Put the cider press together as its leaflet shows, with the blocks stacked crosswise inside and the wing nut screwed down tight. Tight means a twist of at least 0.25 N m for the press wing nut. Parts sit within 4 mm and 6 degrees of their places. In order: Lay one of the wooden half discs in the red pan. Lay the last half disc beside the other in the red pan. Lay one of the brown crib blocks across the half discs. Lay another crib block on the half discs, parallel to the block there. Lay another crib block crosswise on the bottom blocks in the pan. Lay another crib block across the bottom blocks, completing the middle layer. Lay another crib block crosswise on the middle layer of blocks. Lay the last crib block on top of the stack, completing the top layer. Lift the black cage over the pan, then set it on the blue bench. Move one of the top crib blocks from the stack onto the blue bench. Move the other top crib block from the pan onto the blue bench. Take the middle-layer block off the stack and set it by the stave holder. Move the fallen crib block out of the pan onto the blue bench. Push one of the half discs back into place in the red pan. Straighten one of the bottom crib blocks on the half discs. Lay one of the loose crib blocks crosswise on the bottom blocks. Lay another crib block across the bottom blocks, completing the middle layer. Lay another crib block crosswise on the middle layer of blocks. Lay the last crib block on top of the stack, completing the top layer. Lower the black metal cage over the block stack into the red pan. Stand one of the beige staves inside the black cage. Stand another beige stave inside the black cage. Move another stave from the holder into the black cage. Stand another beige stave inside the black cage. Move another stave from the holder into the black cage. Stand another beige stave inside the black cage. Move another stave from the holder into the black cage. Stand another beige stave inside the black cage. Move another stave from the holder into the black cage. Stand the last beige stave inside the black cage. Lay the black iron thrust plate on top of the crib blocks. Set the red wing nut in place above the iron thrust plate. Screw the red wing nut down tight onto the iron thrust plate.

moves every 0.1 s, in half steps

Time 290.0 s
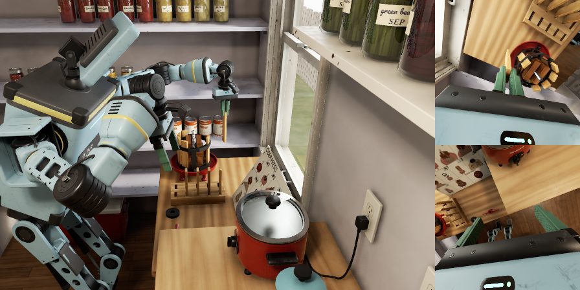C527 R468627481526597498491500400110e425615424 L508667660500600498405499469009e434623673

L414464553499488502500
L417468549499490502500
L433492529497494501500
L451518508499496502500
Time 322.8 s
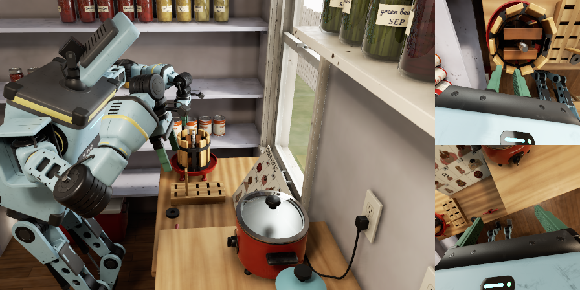C527 R468627481526597498491500400110e425615424 L460683667501600500479500402025e387624693

L494482396499548502500
L509494389499546502500
L515500389499546502500
L517500390500546500500
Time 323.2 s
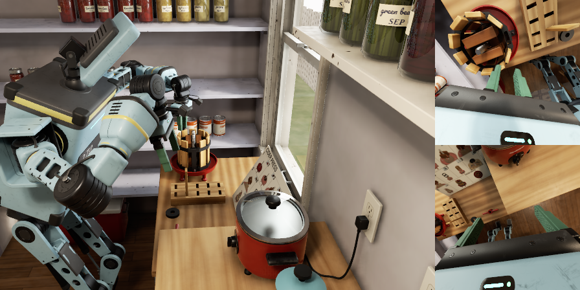C527 R469627481526597498491500400110e425615424 L461680644500600500447500415028e399625691

L515502389500544500500e590504472
L515500389498544499504
L517498391498544499500
L517502391500544500500
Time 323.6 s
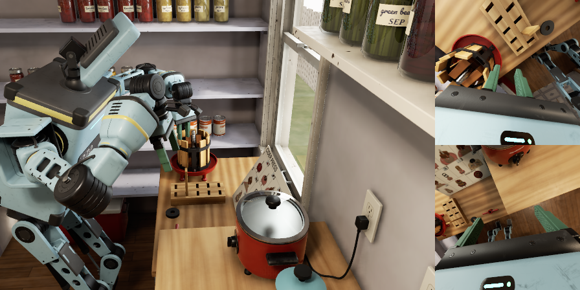C527 R468627481526597498491500400110e425615424 L464680620500600500422500438032e419627684

L517504391500546500500
L515518402500548500500
L512552424500550500500e560520449
L506582451500550500504
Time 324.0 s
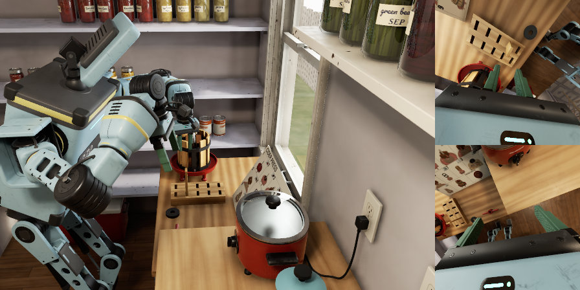C527 R469627481526597498491500400110e425615424 L466685599500600501405500469032e436630671

L503598478498544499500
L501596496498532499500
L501582503
L499562502501504498500
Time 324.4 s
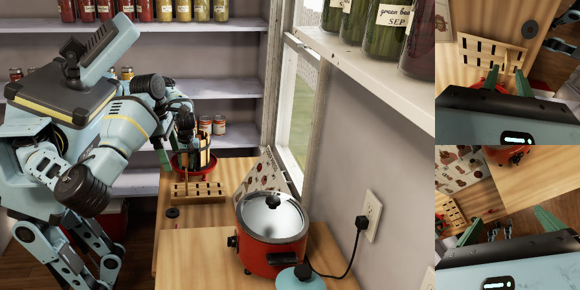C527 R468627481526597498491500400110e425615424 L467705596500600500400500493036e438639668

L499538502
L499518502
hold
L500502500
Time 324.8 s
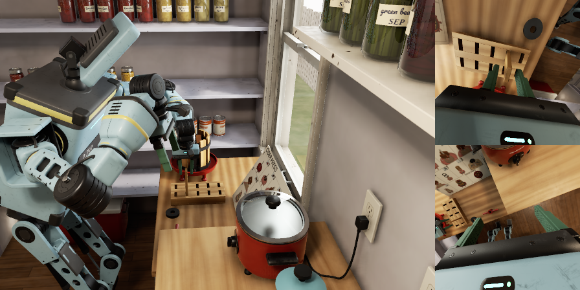C527 R468627481526597498491500400110e425615424 L467710597500600500400500493036e438641667

hold
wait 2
L501494498
L501492496499498502464
hold
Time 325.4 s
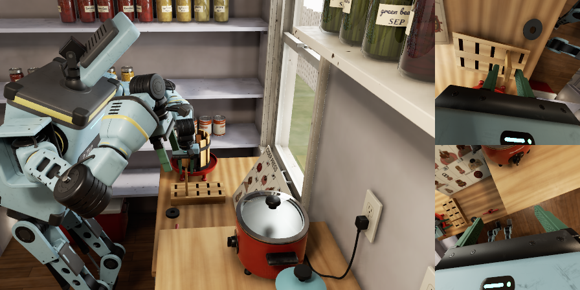C527 R468627481526597498491500400110e425615424 L467709596500600500400500492036e438641667

L500498500
hold
hold
hold
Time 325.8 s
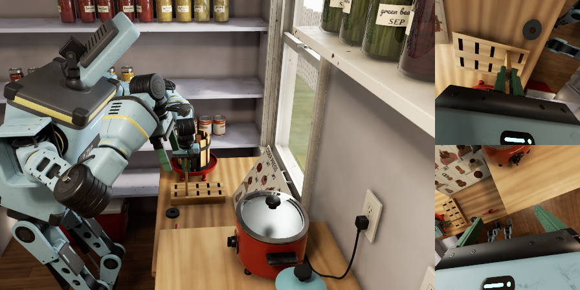C527 R468627481526597498491500400110e425615424 L467709596499600500400499492009e438641667

L500494500
L501468498e503478503
L501438498
L499424502
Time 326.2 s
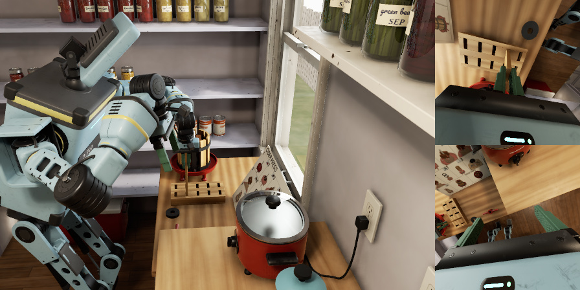C527 R469627481526597498491500400110e425615424 L467700596500600500400500492009e438637668

L499426508500502500500
L500438517498512499500
L503450522500522500500
L503460527500530500500
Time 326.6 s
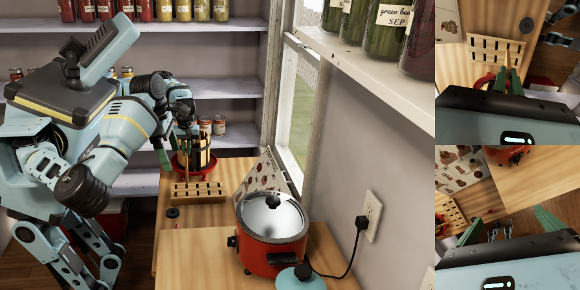C527 R468627481526597498491500400110e425615424 L467689599500600500400500500009e436631671

L503468529500536500500
L505472534498538499500
L505476535498538499500
L504476537500538500500
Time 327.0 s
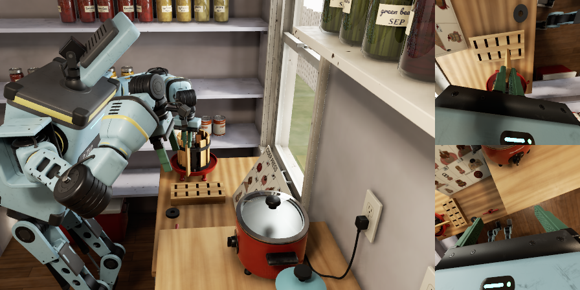C527 R468627481526597498491500400110e425615424 L468682607500600499405500531009e431628675

L504476537500538500500
L506476538500538500500
L505476540500538500500e474484519
L504474537499538497500
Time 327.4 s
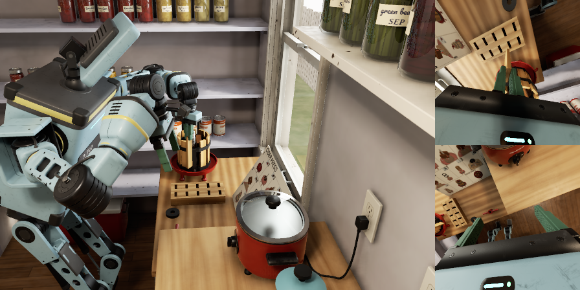C527 R469627481526597498491500400110e425615424 L470677616500600499418500557009e426626679

L504474537499538497500
L504476537500538500500
L506476538500538500500
L506476538500538500500
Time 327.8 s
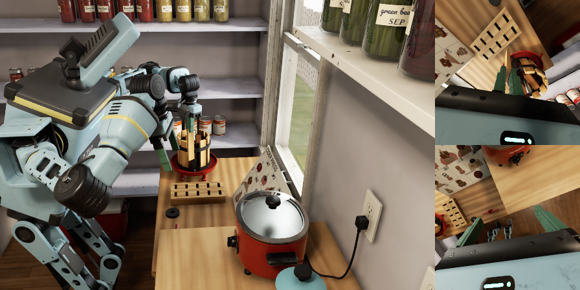C527 R469627481526597498491500400110e425615424 L471671624500600499437501578009e421624683

L504476537498538499500
L504476537499538497500
L503474539501538498500
L504474537500538500500
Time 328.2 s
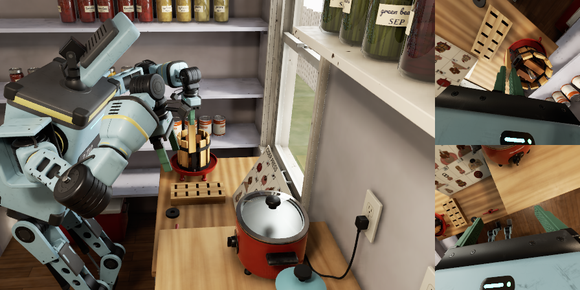C527 R468627481526597498491500400110e425615424 L472666632500600499461501592009e416623685

L504476537500538500500
L506478538500538500500
L504482537500536500500
L503500529499526497500
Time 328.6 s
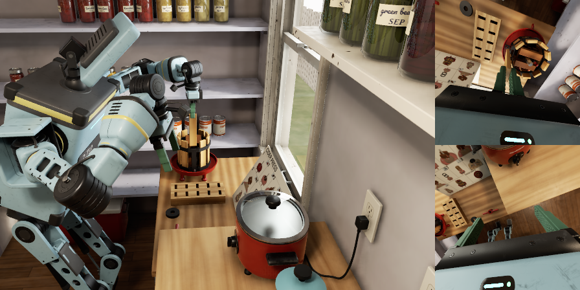C527 R468627481526597498491500400110e425615424 L473662640499600498487501599009e413623687

L501516522501514498500
L499520515500506500500
L501514509500504500500
hold
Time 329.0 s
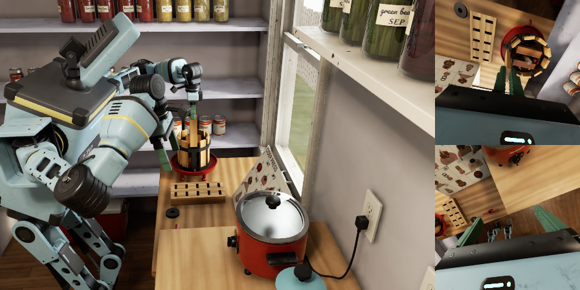C527 R468627481526597498491500400110e425615424 L473665643500600498492501600009e410623688

L499502502
hold
L500502500
hold
hold
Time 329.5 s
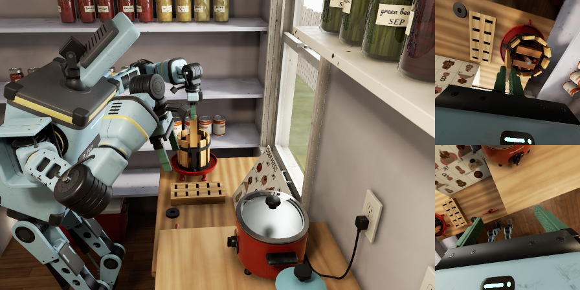C527 R468627481526597498491500400110e425615424 L473666643500600499492501600009e410623688

hold
L501506503502500501500
L501514504504502499500
L501520504
L499520502
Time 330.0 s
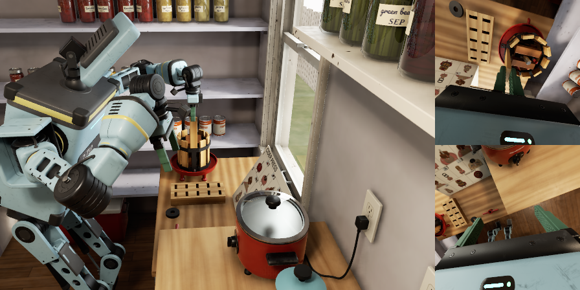C527 R469627481526597498491500400110e425615424 L473668643500600500493500600009e410624688

L500512500
hold
hold
L500530500
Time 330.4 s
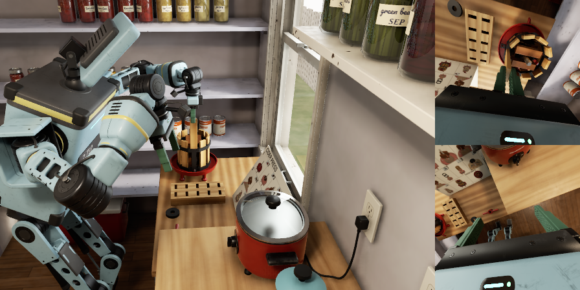C527 R468627481526597498491500400110e425615424 L473670643500600500493500600009e410624688

L501562498502498501500e497506501
L499576497
L501574498
L498576499
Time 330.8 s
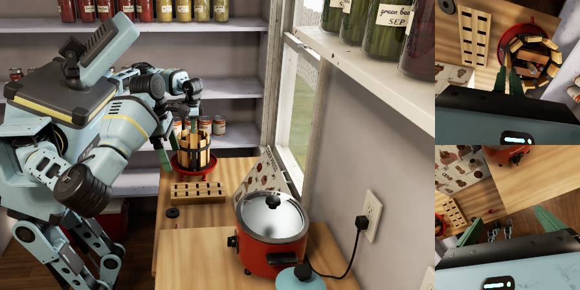C527 R469627481526597498491500400110e425615424 L473684643499600501493499600009e410627688

L498570499
L500552500
L500532500
L500524500
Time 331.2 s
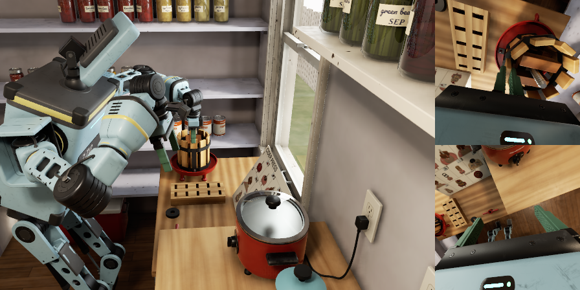C527 R469627481526597498491500400110e425615424 L473696643499600501493499600009e410629687

L500526500
L500518500
hold
hold
hold
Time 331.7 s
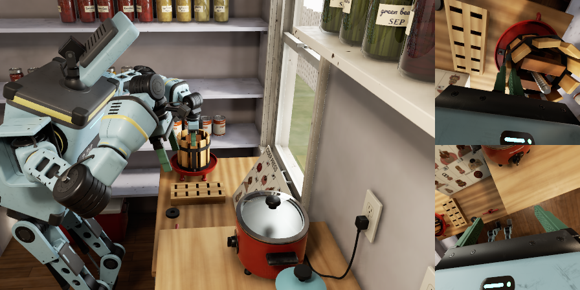C527 R468627481526597498491500400110e425615424 L473699643500600501493499600009e411630687

L499506502500500500516
L499504502
L499478502
L499444496
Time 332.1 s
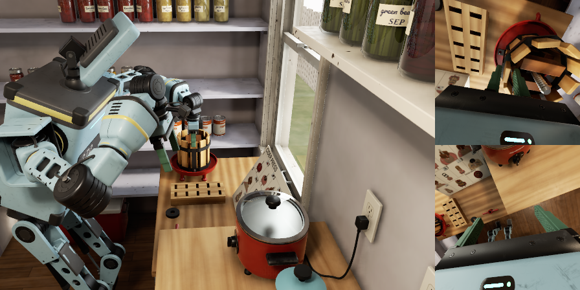C527 R469627481526597498491500400110e425615424 L473698643500600501493499600025e411630687

L494434475500494500500
L490444450499490502500
L488468424499488502500e534492487
L486490406500488500510e548496479
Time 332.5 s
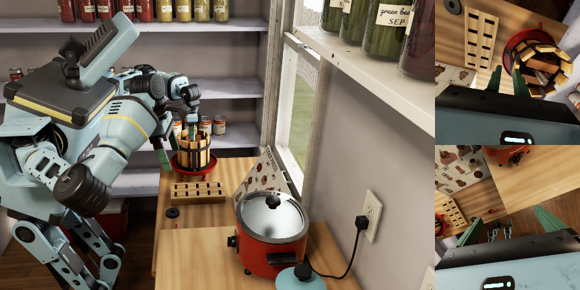C527 R468627481526597498491500400110e425615424 L471687633500600501487499599025e414628686

L484500399500488500500
L482500399499488502518
L482500399499488502500
L482500399500488500527
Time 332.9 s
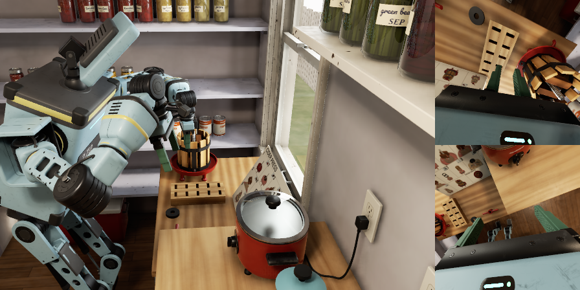C527 R468627481526597498491500400110e425615424 L467686612500600500478499597033e427629678

L482502399500488500500e571504442
L482502400500488500512
L484500401500488500500
L484504401499488502509
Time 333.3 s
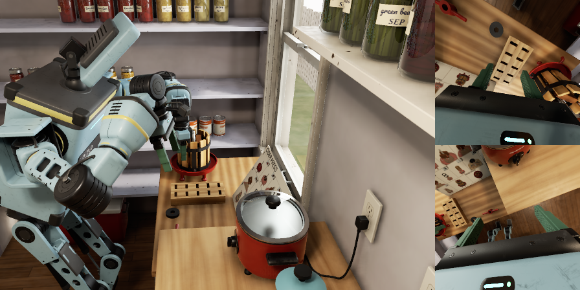C527 R468627481526597498491500400110e425615424 L463686590500600501469499595059e442631665

L484522406499486502500
L485542414500486500508
L489566439500486500500
L493588466500486500509
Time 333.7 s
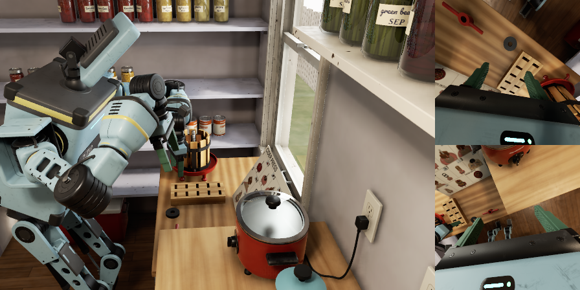C527 R469627481526597498491500400110e425615424 L459695572499600501459499591076e452637649

L498600487498486499500
L501600498499488497500e492546493
L497586503501492498500
L494568506500494500500
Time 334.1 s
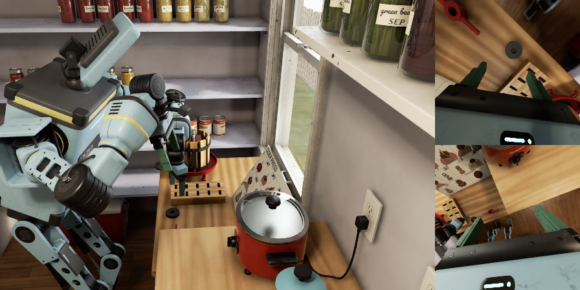C527 R469627481526597498491500400110e425615424 L459715570500600500452500587085e451647647

L494544506
L499522504
hold
L500502500
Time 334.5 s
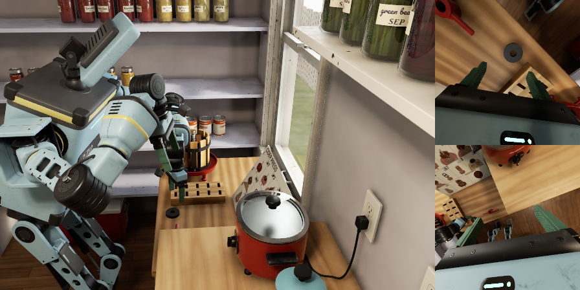C527 R468627481526597498491500400110e425615424 L458722571499600500450500587085e449651647

hold
hold
L491518501501500498500
L484536503
L480548504
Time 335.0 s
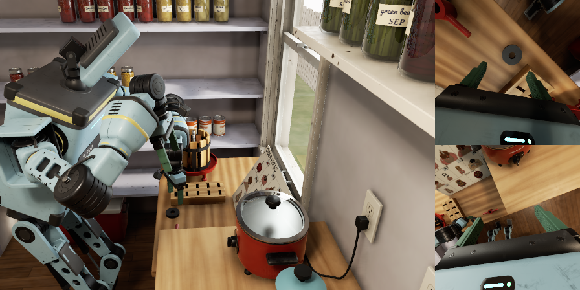C527 R468627481526597498491500400110e425615424 L456725571500600500450500587085e449653647

L483548505
L483548505
L488540504
L493526502
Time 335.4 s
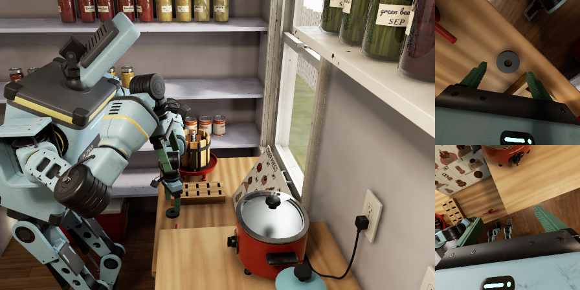C527 R468627481526597498491500400110e425615424 L453735572500600500450500587085e446658647

L496516501
L497508501
hold
L500500500
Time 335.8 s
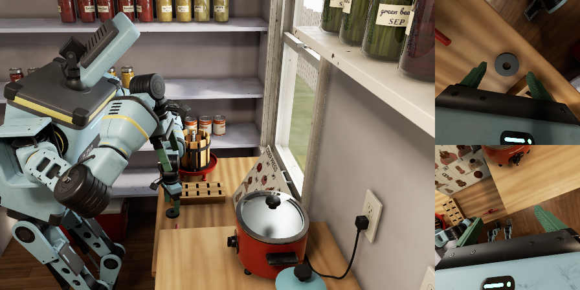C527 R468627481526597498491500400110e425615424 L452737572500600500450500587085e446659646

hold
hold
L501524498
L501546498500498500500
L500544500
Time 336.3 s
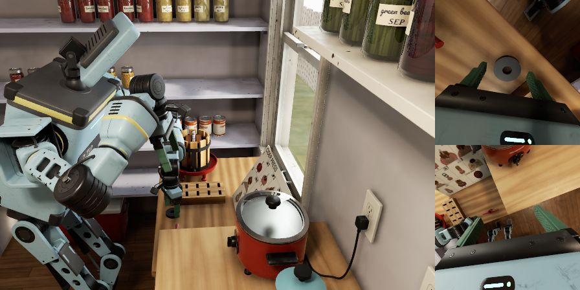C527 R468627481526597498491500400110e425615424 L452744572500600500450500586085e445662645

L502524501
L500510500
hold
hold
L500500500500500500465
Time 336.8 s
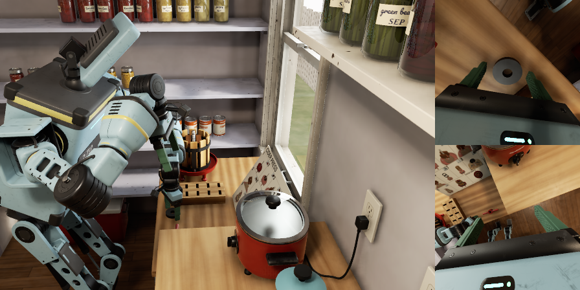C527 R468627481526597498491500400110e425615424 L452746572500600500450500586085e445663645

hold
hold
hold
hold
hold
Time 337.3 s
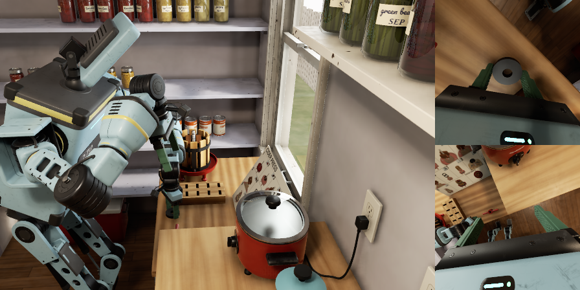C527 R468627481526597498491500400110e425615424 L452746572500600500450500586059e445663645

L500494500
L501466504
L503432510
L505410523500502500500e507446534
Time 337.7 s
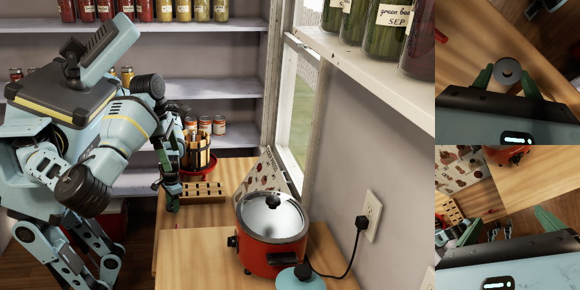C527 R469627481526597498491500400110e425615424 L453739573500600500450500586059e445660647

L507404534
L507402541499504502500
L506404542
L508402543500502500500
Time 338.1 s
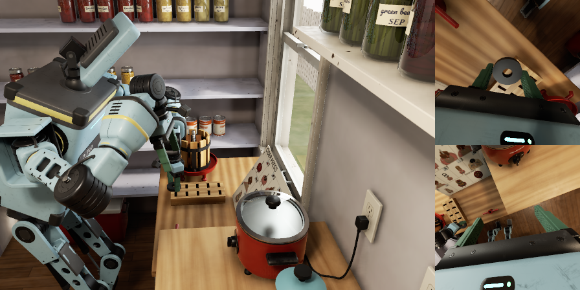C527 R469627481526597498491500400110e425615424 L454715583500600500452500588059e444647657

L508402543500502500500
L511404542
L510406544500502500500e476442538
L511410553500504500500
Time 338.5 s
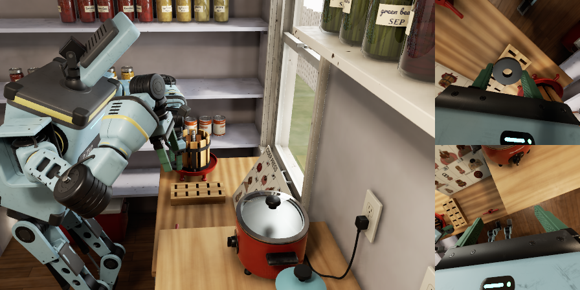C527 R469627481526597498491500400110e425615424 L456697591500600500453500588059e440635667

L512416562
L513434577499502502500
L518452589500504500500
L521472598
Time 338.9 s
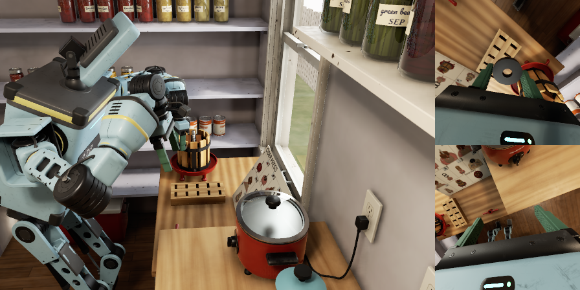C527 R469627481526597498491500400110e425615424 L461682610500600500456500590059e428628678

L522486601500502500500
L521496603500502500500
L521498603
L521498605501502498500
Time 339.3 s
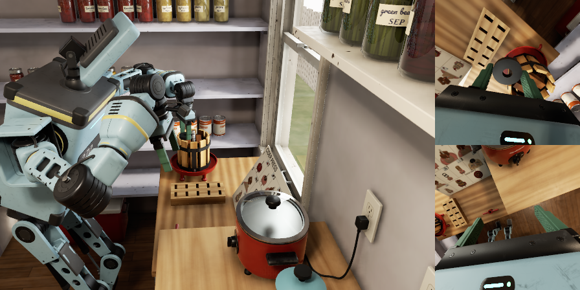C527 R469627481526597498491500400110e425615424 L466681632500600500457500590059e413626687

L521500605501504498500
L519500602
L519500598
L517510580500502500500
